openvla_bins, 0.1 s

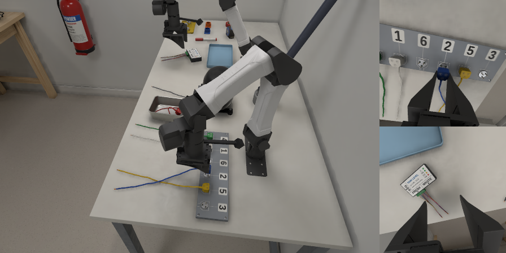R -27 -434 1233, 6 72 69, -18 69 -70, 75. L 58 133 770, 1 69 72, -13 72 -68, 24. Camera 700, -1 -70 -72

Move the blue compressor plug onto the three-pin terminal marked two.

128 128 128 128 128 128 255 128 129 129 128 128 128 48
